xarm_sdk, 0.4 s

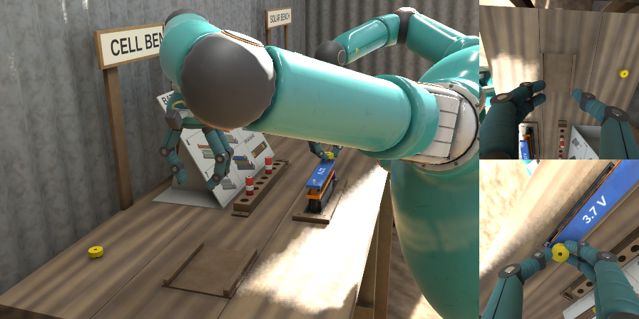R 382 -145 951, 0 0 -100, 52 85 0, 16, tips 0 -17 145, 12 15 146, -12 16 146. L 382 337 1042, 0 0 -100, 96 27 0, 41, tips 0 29 145, 12 -28 147, -12 -28 147. Base. Camera -141 905 1322, 58 -76 -31, -80 -59 -4
right.set_servo_cartesian([381.9, -145.2, 950.5, -179.8, 0.1, 148.4])
right.set_gripper_position(109)
right.move_thumb(0.0, -17.3, 144.9)
right.move_index(11.5, 15.4, 146.1)
right.move_middle(-11.5, 16.4, 145.7)
left.set_servo_cartesian([381.6, 336.7, 1041.7, 180.0, 0.2, 105.7])
left.set_gripper_position(273)
left.move_thumb(0.0, 29.3, 145.4)
left.move_index(11.5, -28.4, 146.7)
left.move_middle(-11.5, -28.4, 146.8)
base.move(0.0, 0.0, 0.0)

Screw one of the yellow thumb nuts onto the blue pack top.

right.set_servo_cartesian([381.6, -143.8, 949.3, -179.9, 0.0, 108.0])
right.set_gripper_position(11)
right.move_thumb(0.0, 2.8, 135.7)
right.move_index(11.5, 0.5, 140.5)
right.move_middle(-11.5, 0.5, 139.6)
left.set_servo_cartesian([381.5, 336.8, 1041.6, 180.0, 0.2, 105.7])
left.set_gripper_position(274)
left.move_thumb(0.0, 28.7, 145.3)
left.move_index(11.5, -28.5, 146.7)
left.move_middle(-11.5, -28.5, 146.8)
base.move(-0.1, -0.1, 0.0)
